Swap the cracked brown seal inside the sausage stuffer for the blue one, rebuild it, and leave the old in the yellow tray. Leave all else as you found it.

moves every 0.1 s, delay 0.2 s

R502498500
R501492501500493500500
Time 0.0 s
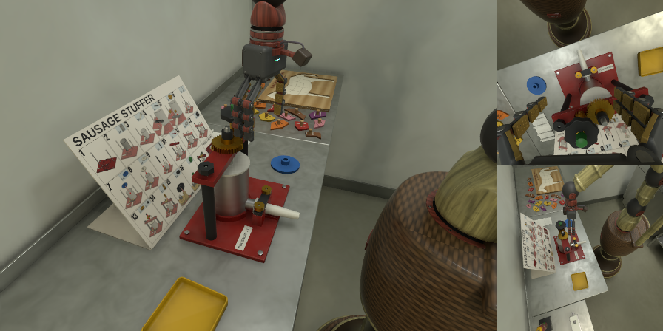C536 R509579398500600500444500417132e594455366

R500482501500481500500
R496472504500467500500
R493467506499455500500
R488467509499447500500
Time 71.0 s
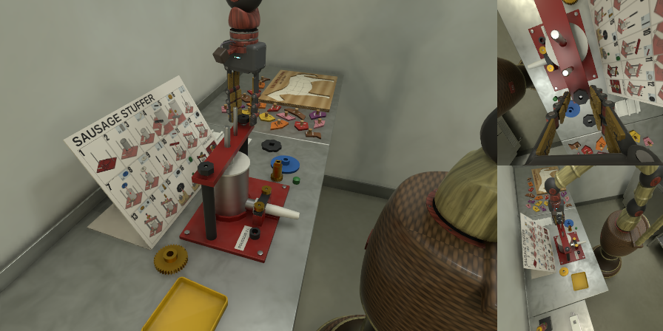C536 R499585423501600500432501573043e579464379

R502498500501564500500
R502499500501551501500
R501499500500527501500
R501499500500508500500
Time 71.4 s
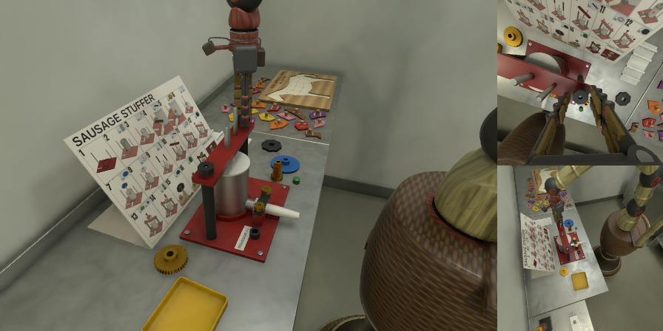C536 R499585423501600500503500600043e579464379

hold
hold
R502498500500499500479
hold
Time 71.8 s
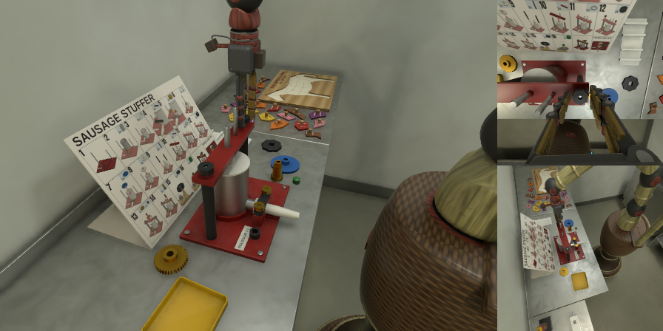C536 R498585423500600500527500596043e579464379

hold
hold
hold
hold
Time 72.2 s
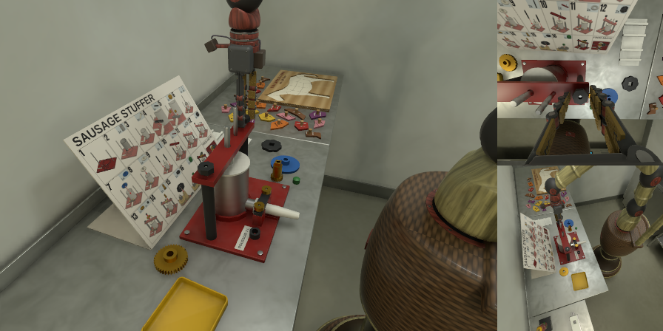C536 R499585423500600500526500597038e579464379

hold
hold
R501498501500496501500
R501498501500477501500
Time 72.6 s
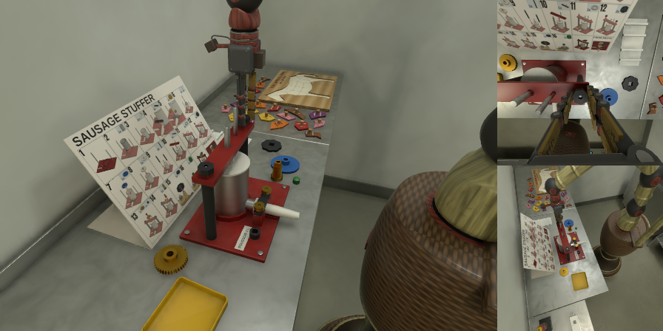C536 R499585423500600500526500597030e579464379

R501498501500456500500
R501498501499443500500
R501498501499441500500
R501498500499441501500
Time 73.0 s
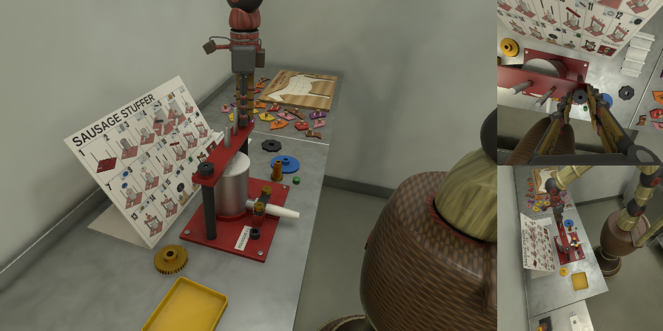C536 R499585423500600500496500600030e579464379

R501498500499441500500
R501498500499440500500
R501498499499440500500
R501498499498441500500
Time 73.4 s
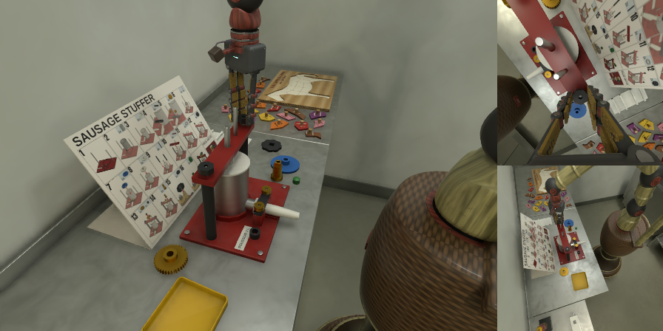C536 R499585423500600501424500565030e579464379

R501498499498441499500
R502498499499440499500
R502498499499440499500
R502498498499441499500
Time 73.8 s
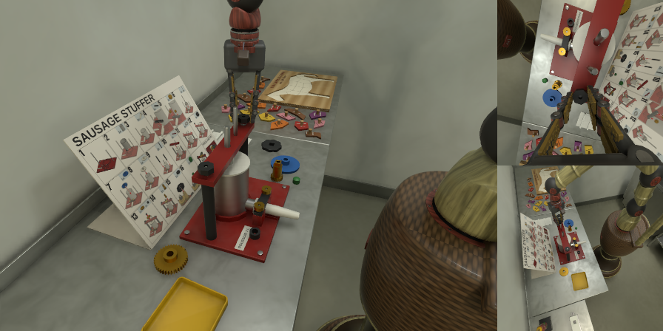C536 R498585423500600500401500487030e579464379

R503498498499441499500
R503498498500440500500
R503498499499440500500
R503498499499441499500
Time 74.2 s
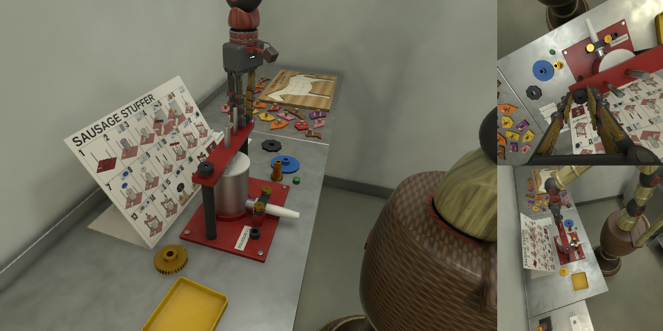C536 R498585423500600500443500418030e579464379

R504498499500441499500
R504498499499440499500
R504498500499440499500
R504498500500441499500
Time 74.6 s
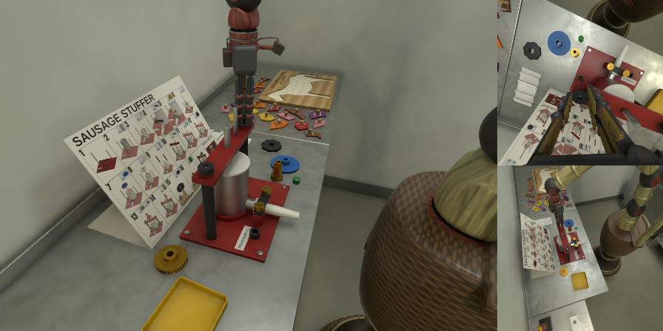C536 R498585423500600501533501405030e579463379

R504498500499441499500
R504498501499440499500
R504498501499440499500
R503498501500441499500
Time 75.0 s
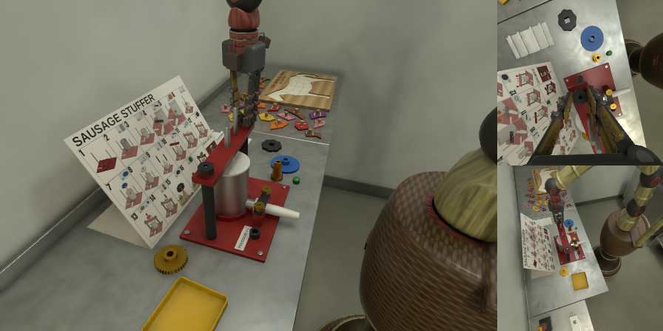C536 R498585423500600501587500451030e579463379

R503498501500441499500
R503498501500441500500
R503498501500444500500
R502498502500463499500
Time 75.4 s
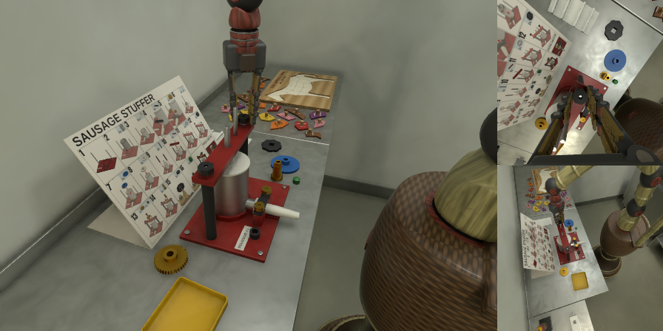C536 R498585423500600500595500532030e579463379

hold
hold
hold
hold
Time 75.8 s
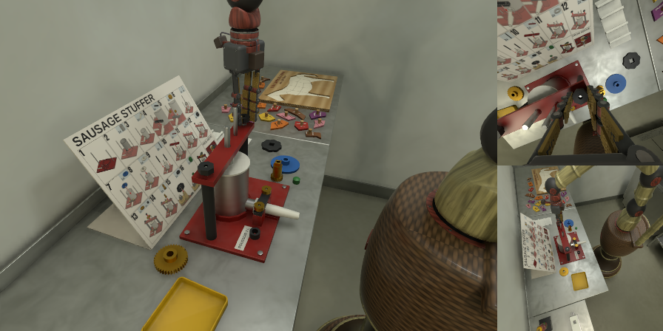C536 R499584423500600500565500576030e579464379

R502498500500500500500
hold
hold
hold
R502498501500500500512
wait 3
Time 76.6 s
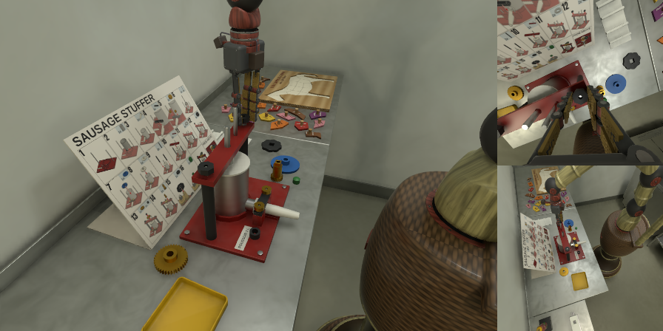C536 R499584423500600500565500576030e579463379

hold
R501499500
hold
hold
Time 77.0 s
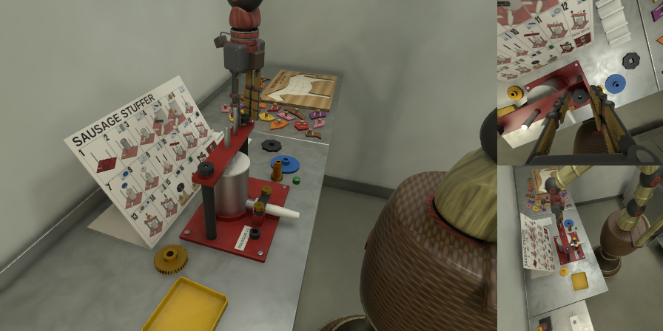C536 R499584423500600500565500576042e579463379

R502498500500509500500
R502498501501531500500
R502498501501551500500
R502498500501561500500
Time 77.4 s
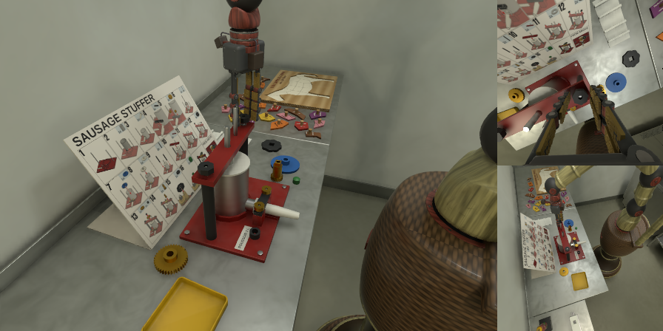C536 R499585423500600500571500570042e579464379

R502498500500564500500
R501498500500564500500
R501499501501564500500
R501499501501564500500
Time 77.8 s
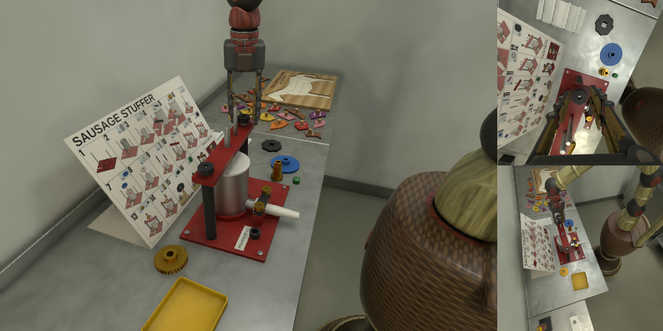C536 R499584423500600500598500482042e579463379

R502498500501564500500
R502498500500564500500
R502498500500564500500
R502499501501564500500
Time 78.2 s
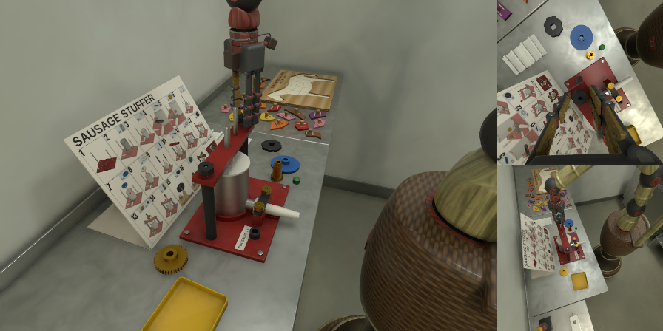C536 R499584423501600501557500418042e579464379

R501498501501564500500
R501498500500564500500
R502498500500564500500
R502499500501564500500
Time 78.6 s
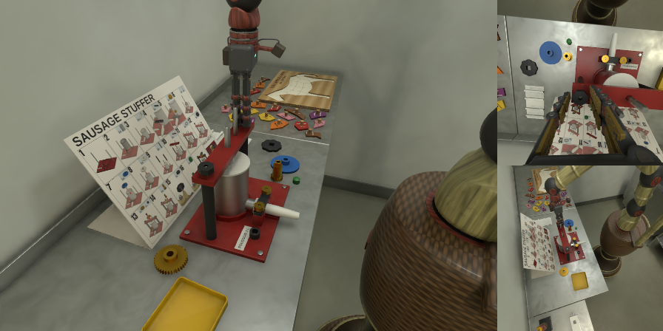C536 R498584423501600500460500408042e579464379

R502499500501564500500
R501498500500564500500
R502498500500564500500
R502498500501564500500
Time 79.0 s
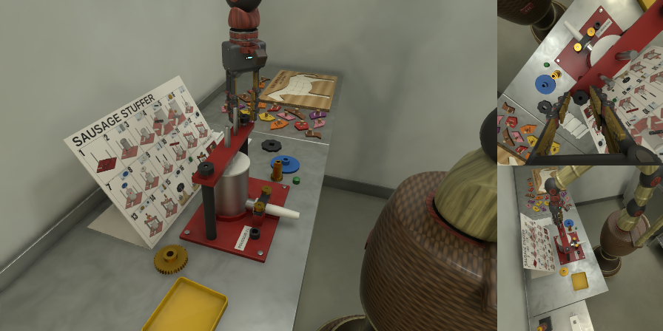C536 R499584423501600500403501474042e579464379

R502499500501556500500
R501498500500534501500
hold
hold
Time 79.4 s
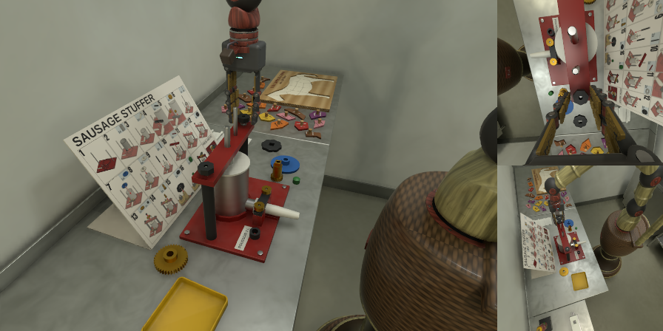C536 R499584423501600500410501543042e579464379

hold
R502499500500500500479
hold
hold
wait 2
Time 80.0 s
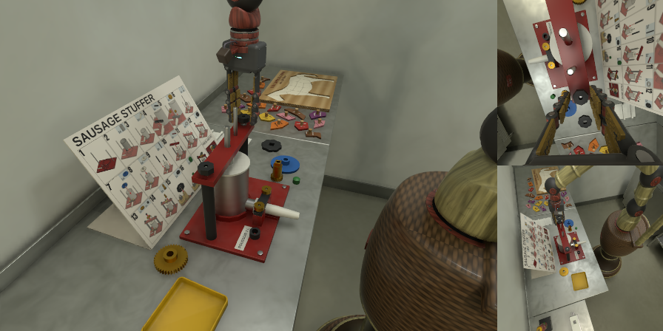C536 R499584423500600500412500547041e579464379

hold
hold
hold
hold
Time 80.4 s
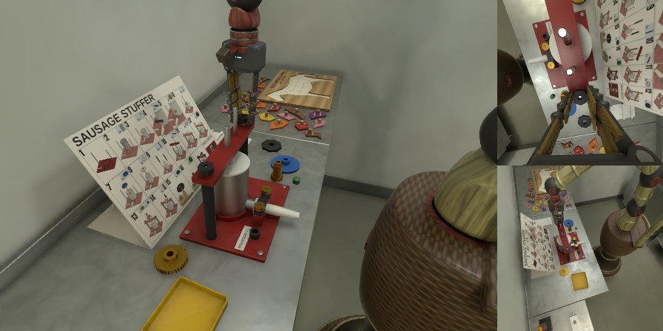C536 R498584423500600500412500547030e579464379

hold
R502498500500493500500
R502498500500473500500
R502498500500453500500
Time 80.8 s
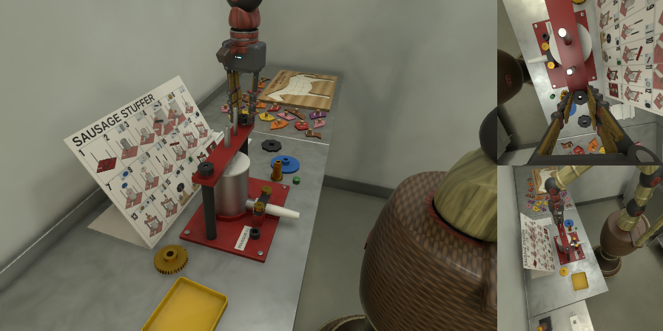C536 R498584423500600500410500544030e579464379

R502498500500443500500
R502498500500442500500
R502498500499442500500
R502498500499442500500
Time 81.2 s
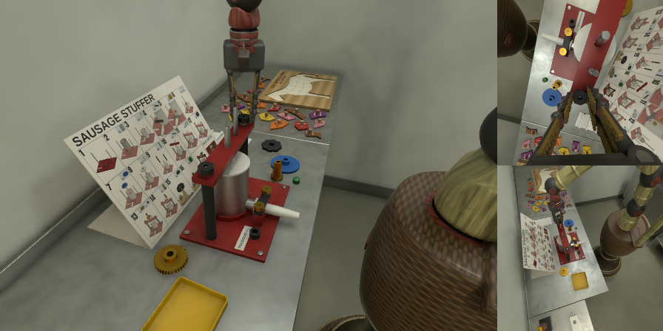C536 R498584423500600500401500485030e579464379

R503498500499442500500
R503498500499442500500
R503498500499442500500
R502498500499442500500
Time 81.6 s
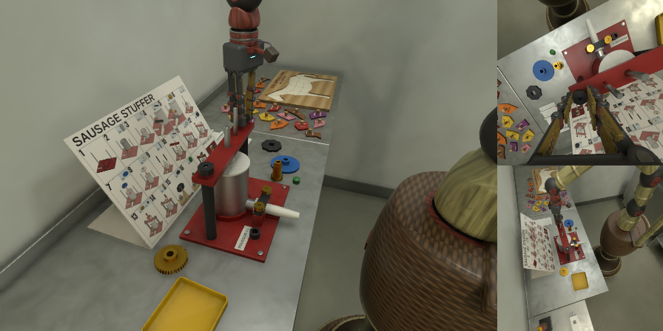C536 R498584423500600501452501412030e579463379

R502498500499442500500
R502498500499442500500
R502498500499442500500
R502499500499442500500
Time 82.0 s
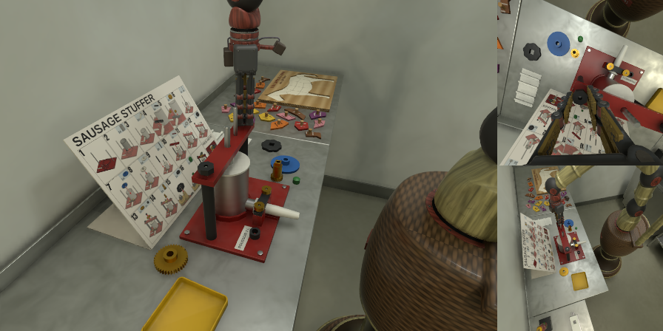C536 R498584423500600501531501405030e579463379

R502499500499442500500
R502499500500442500500
R502499500500442500500
R502499500500442500500
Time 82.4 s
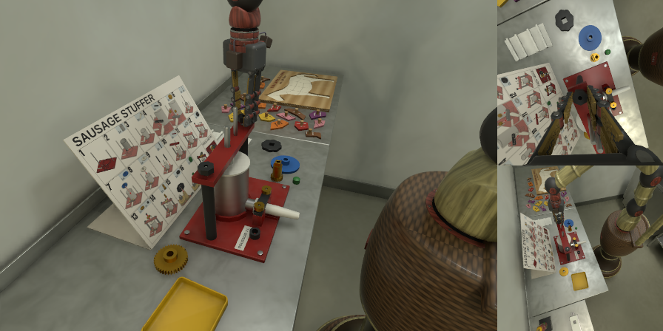C536 R498584423500600500590500457030e579464379

R502499500499442500500
R502499500499442500500
R502499500499442500500
R502498500500448501500
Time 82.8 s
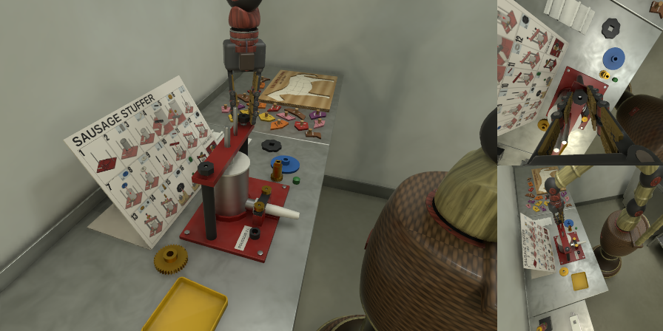C536 R498584423500600500596500526030e579464379

R502496500500469501500
R502494500500489500500
R502491500
R502491500500500500500
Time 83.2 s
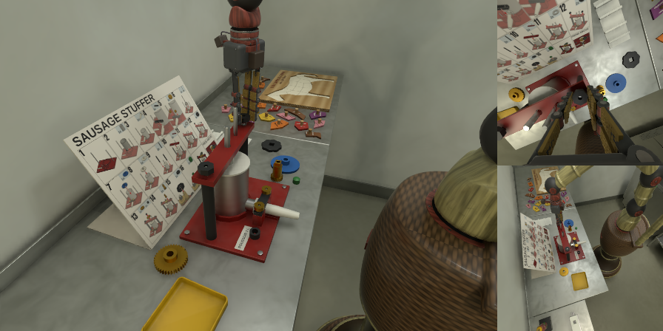C536 R499584423500600500566500575030e580463379

hold
hold
hold
hold
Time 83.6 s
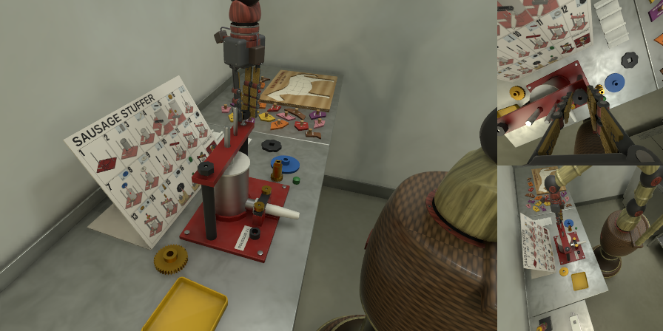C536 R499582423500600500566500575030e580463378

hold
R502490500
R504482498
R511482494
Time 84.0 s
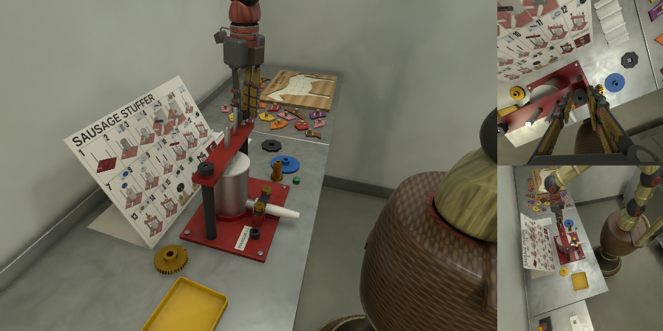C536 R499581423500600500566500575030e580463378

R519492488
R528508482
R532522479500501500500
R532532479500509499500
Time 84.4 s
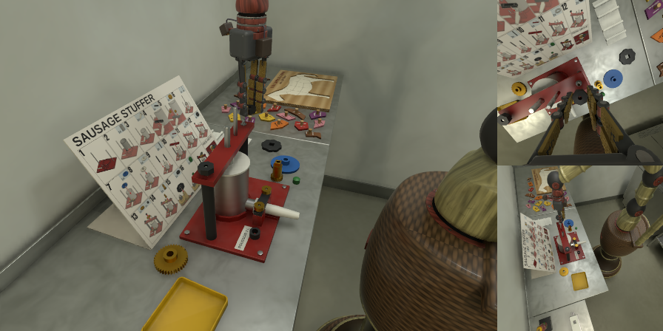C536 R503577420500600500566500575030e585460376

R529535481499519499500
R523540486499529500500
R516545491500536500500
R511550494500540500500
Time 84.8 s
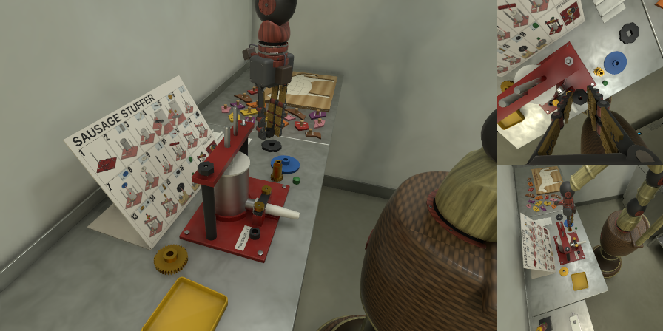C536 R516593411500600499582500558030e590460373

R508553496501543500500
R505553498501542500500
R504552499501539500500
R503546499501531501500
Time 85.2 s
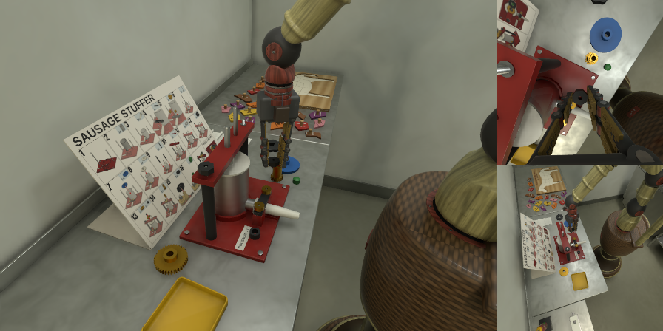C536 R519615409501600500600499503030e580467377

R503539499501522501500
R502526500500512501500
R501515500
R501506501
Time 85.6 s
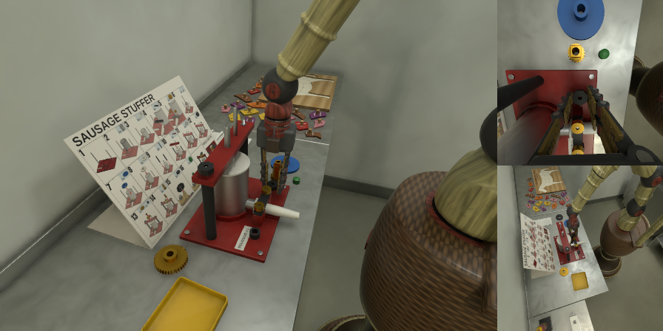C536 R519632409501600500595499470030e571475382

hold
hold
hold
R501499500500500500522
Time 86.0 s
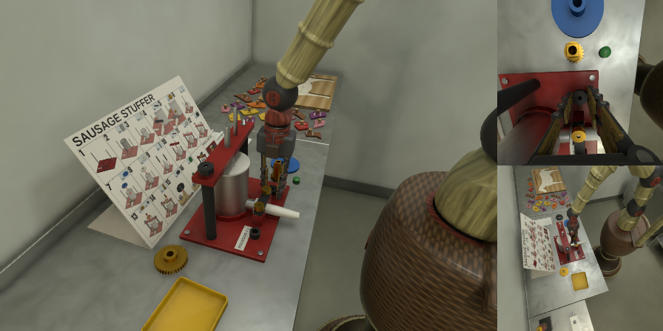C536 R519633409500600500595500469030e570476383

hold
hold
hold
hold
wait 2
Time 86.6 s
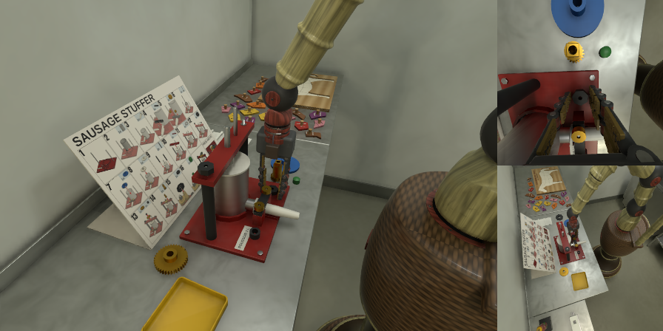C536 R519634409500600500595500469044e570476383

hold
R501491500500501500500
R501479500500503500500
R501464500501513501500
R501452499500528500500
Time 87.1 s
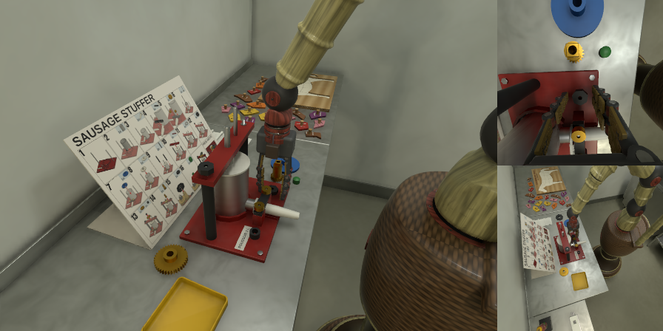C536 R519633409500600500595500469052e570476383

R499444498500542500500
R496441497500550500500
R495442495500554499500
R493445493499557499500
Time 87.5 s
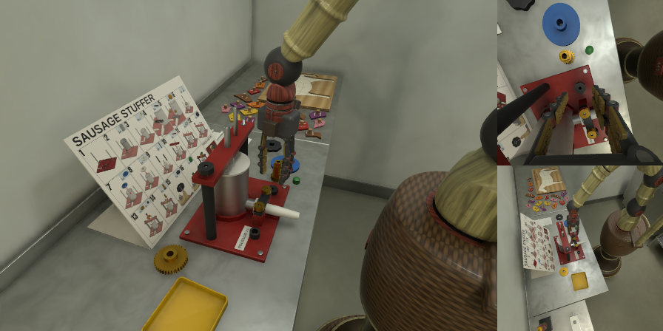C536 R519612408499600501573501432052e584465375

R491448491499558499500
R489451488500558499500
R486454485500557499500
R484457482500557500500
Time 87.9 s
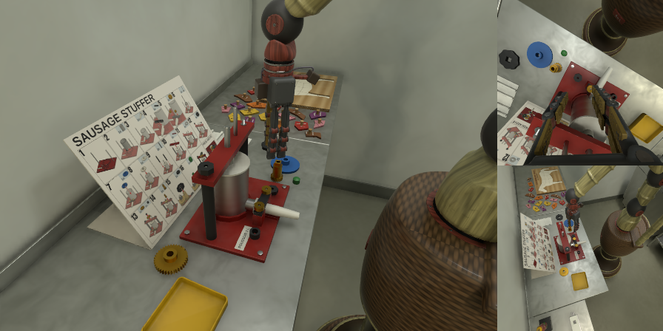C536 R516593405499600500513500401052e591460370

R481461479499557500500
R478465476499557500500
R475472473500557500500
R472478470500556500500
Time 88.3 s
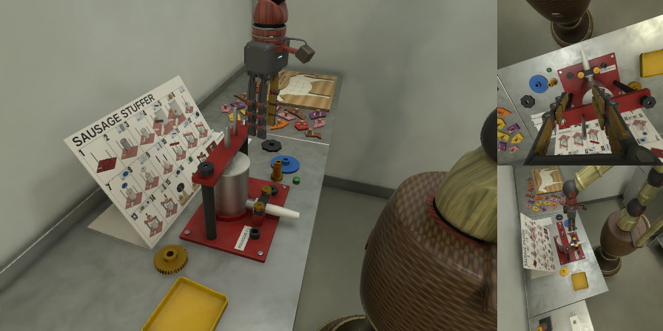C536 R508574397500600501430500428052e595456365

R470485468500555500500
R468490466499555501500
R467498464499554501500
R467507463500553501500
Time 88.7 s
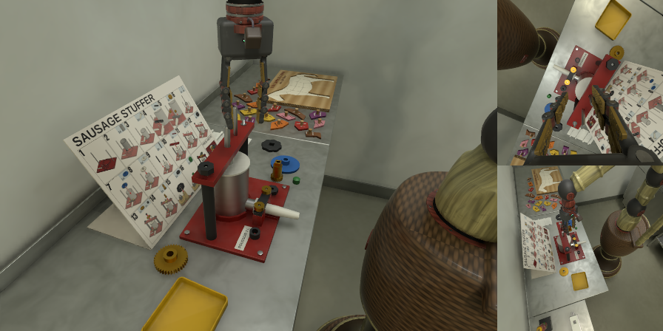C536 R496567384501600501400501498052e589457363

R471519466500551500500
R479534475500546501500
R489542486499537501500
R498538495499522501500
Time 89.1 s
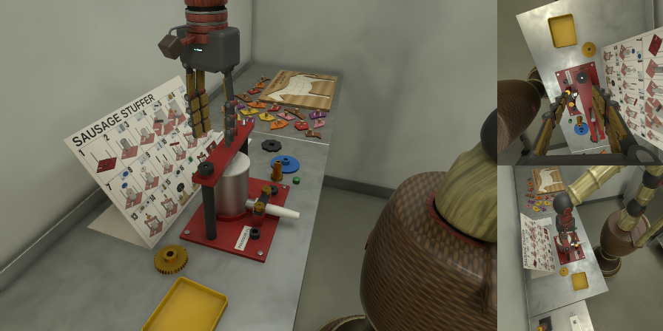C536 R484570371501600501419500559052e580460361

R501525500
R503512501500502502500
hold
R502498500500500501500
